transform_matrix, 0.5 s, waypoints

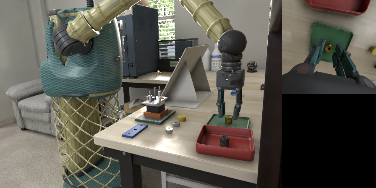R 830 -265 806, 0 0 -100, -100 9 0, 34. Camera 901 -1020 1054, -47 85 -23, 88 47 -6
matrix: -0.090 -0.996 -0.001 0.830 -0.996 0.090 -0.002 -0.265 0.002 0.001 -1.000 0.806; gripper: 0.034

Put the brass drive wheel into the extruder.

matrix: -0.090 -0.996 0.003 0.830 -0.996 0.090 -0.003 -0.265 0.002 -0.003 -1.000 0.803; gripper: 0.012
